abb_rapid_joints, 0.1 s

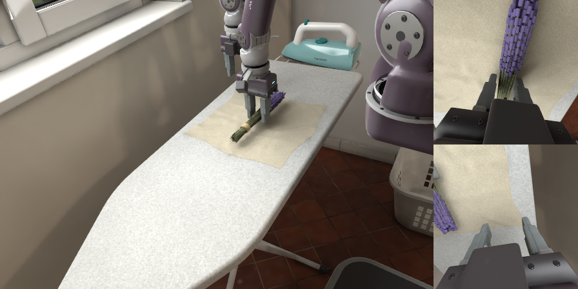R joints -10 64 9 61 0 46 -81, 581 -101 955, 0 0 -100, 100 0 0, 60. L joints -24 49 26 81 -1 24 -66, 448 15 912, 0 1 -100, -100 1 0, 35. Torso joints 837. Base. Camera -9 702 1445, 54 -59 -60, -79 -60 -12
T_ROB_R: MoveAbsJ [-9.6,64.4,8.5,61.1,0.2,45.6,-80.7], vmax, fine, tool0;
T_ROB_R: g_MoveTo 60.0;
T_ROB_L: MoveAbsJ [-24.3,49.3,26.2,80.7,-0.5,23.9,-65.7], vmax, fine, tool0;
T_ROB_L: g_MoveTo 34.8;
Set_torso [837.5];
Set_base [0.0,0.0,0.0];

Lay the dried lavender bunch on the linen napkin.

T_ROB_R: MoveAbsJ [-9.6,64.3,8.5,61.1,0.2,45.6,-80.8], vmax, fine, tool0;
T_ROB_L: MoveAbsJ [-24.3,50.9,26.4,79.7,0.2,22.9,-66.4], vmax, fine, tool0;
T_ROB_L: g_MoveTo 55.8;
Set_base [0.1,-0.2,0.0];
